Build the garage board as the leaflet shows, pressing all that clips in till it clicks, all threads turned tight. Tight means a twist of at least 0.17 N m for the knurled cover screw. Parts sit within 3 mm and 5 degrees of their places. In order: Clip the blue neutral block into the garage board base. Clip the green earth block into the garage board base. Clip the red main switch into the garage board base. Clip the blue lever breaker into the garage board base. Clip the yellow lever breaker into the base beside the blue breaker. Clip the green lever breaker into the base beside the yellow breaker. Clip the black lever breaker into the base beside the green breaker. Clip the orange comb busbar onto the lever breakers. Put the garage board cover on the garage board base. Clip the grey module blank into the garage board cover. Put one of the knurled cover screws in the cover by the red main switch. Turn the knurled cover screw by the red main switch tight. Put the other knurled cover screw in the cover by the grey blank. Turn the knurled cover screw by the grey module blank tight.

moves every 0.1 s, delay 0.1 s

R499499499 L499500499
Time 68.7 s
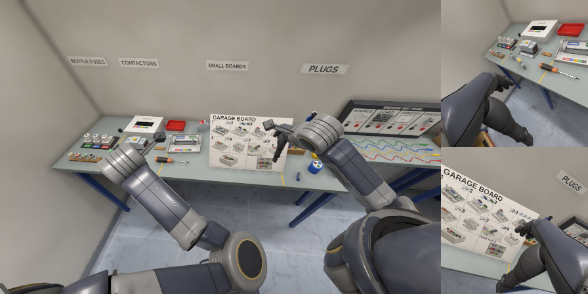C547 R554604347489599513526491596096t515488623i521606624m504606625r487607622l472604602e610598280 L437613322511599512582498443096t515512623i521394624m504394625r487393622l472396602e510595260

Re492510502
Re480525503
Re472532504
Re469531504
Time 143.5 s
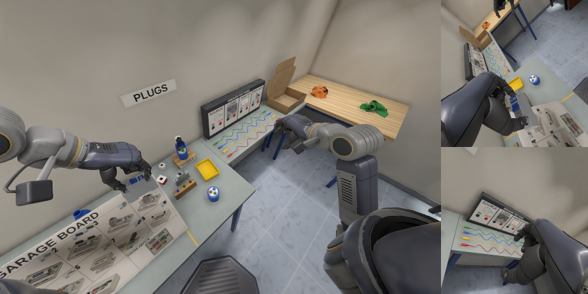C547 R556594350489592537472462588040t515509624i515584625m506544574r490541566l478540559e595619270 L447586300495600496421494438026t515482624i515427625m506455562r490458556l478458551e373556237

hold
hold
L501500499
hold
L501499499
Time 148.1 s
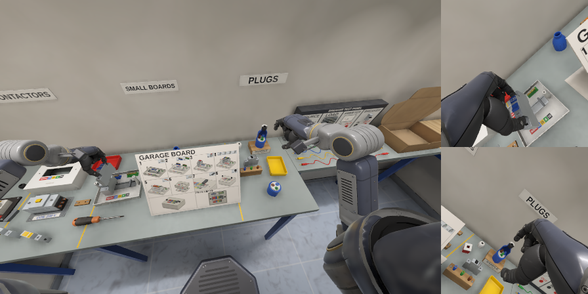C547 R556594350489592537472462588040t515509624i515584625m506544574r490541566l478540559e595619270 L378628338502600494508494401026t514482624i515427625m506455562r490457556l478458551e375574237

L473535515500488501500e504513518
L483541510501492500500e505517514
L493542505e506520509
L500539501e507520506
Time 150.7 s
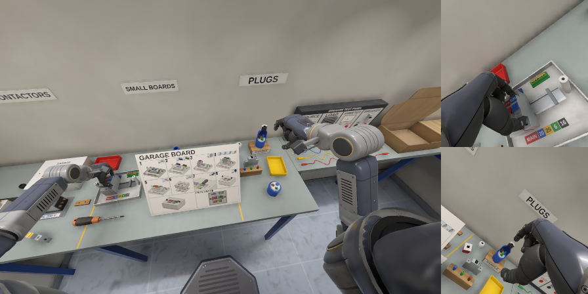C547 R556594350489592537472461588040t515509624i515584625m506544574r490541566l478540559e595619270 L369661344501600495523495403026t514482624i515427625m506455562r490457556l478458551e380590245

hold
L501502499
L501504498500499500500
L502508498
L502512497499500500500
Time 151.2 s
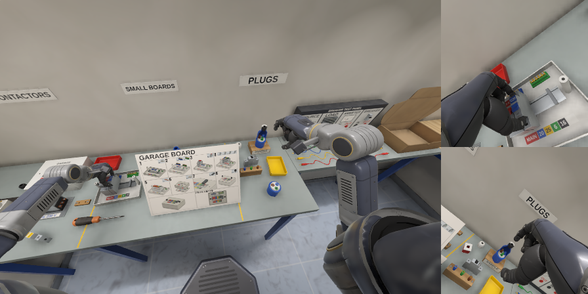C547 R556594350489592537472461588040t515509624i515584625m506544574r490541566l478540559e595619270 L369661344501600495523495403026t514482624i515428625m506455562r490457556l478458551e380590245

L502516496
L502519495e502505501
L502521494
L502522493
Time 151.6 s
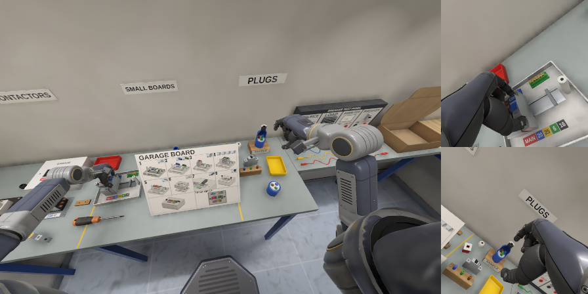C547 R556594350489592537472461588040t515509624i515584625m506544574r490541566l478540559e594619270 L368662345500600496523497403026t514483624i514428624m506455562r490457556l478458551e380591246

hold
hold
L502514496
L501506497
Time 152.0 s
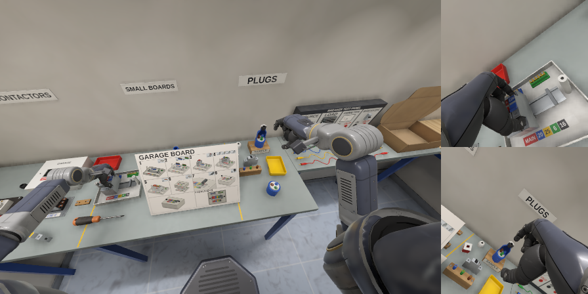C547 R556594350489592537472461588040t515509624i515584625m506544574r490541566l478540559e594619271 L368662345499600498524498403026t514483624i514428624m506455562r490457556l478458551e379591246

L500500499
L500495499
L500493499
hold
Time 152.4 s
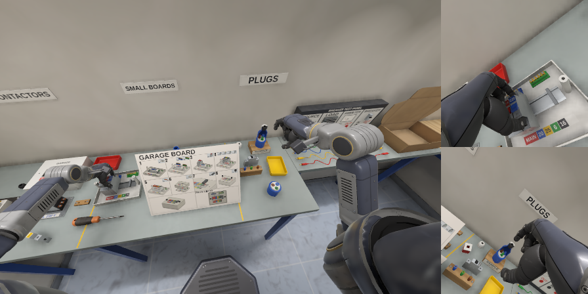C547 R556594350489592537472462588040t515509624i515584625m506544574r490541566l478540559e595619270 L369661344501600495523495403027t514483625i515428624m506455562r490457556l478458551e380589245

L501495498
hold
L501496499
hold
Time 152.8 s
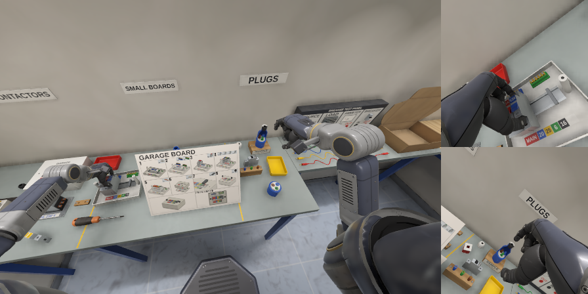C547 R556594350489592537472462588040t515509624i515584625m506544574r490541566l478540559e595619270 L369661343501600495523495403026t515482625i515427625m506455562r490457556l478458551e380589245

hold
L501499499t500489498i502511498
L501501499t500496500i501504500
Lt500501500i500499500
L501497499t500501500i499498500
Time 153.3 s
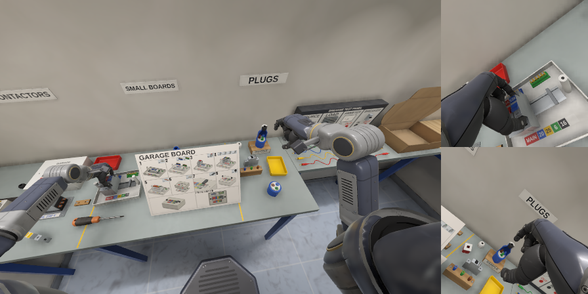C547 R556594350489592537472461588040t515509624i515584625m506544574r490541566l478540559e595619270 L369661344501600495523495403028t515484625i515427625m506455562r490457556l478458551e380590245

L501488499t500502500i499496500
L501478499500501500500t500503500i500496500e495487498
L504469497501504502500t500510499i500489500m500501505r500500503l500501501e493483494
L508465494502508503500t500510499i500488500m500501506r500500504l501502505e493484489
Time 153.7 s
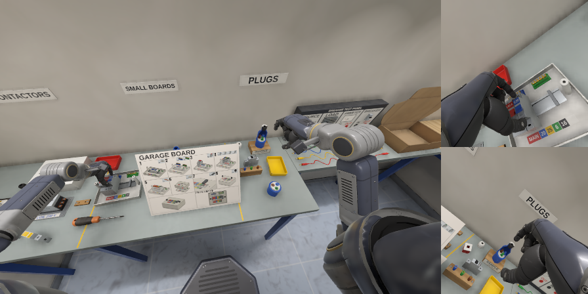C547 R556594350489592537472462588040t515509624i515584625m506544574r490541566l478540559e595619270 L369656344500600495523495403032t515486625i514424625m506455562r490457556l478458551e379587244

L512473493503513504500i500491500m500500506r500501504l500501504
L514485492503516504500m500500506r500503506l501501506
L515494492504517504500m500500505r500503504
L515498491504517504500m500501504r500502503l501501504
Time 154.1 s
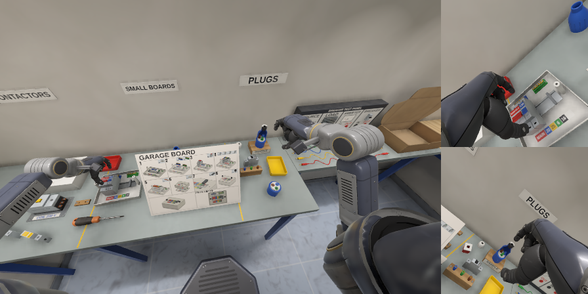C547 R556594350489592537472461588040t515509624i515584625m506544574r490541566l478540559e595619270 L373645342494600499505499400046t515495624i514412625m506456569r490458561l478460555e377583239

L515499491504517505500m500500503r500500502l500500502
L515499491504517505500e501503488
L515500491504517505500m500500501r500500502e501502489
L514500491504517505500
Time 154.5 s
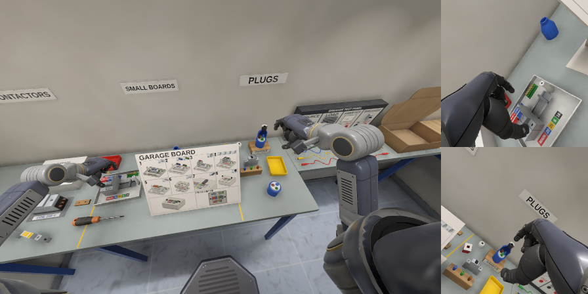C547 R556594350489592537472462588040t515509624i515584625m506544574r490541566l478540559e595619270 L379644338487599508479505402047t515496624i514412625m506456574r490460565l479461559e378585232

L514500491504517504500
L515500491504517504500
L514499491504517505500
L514499491504517505500
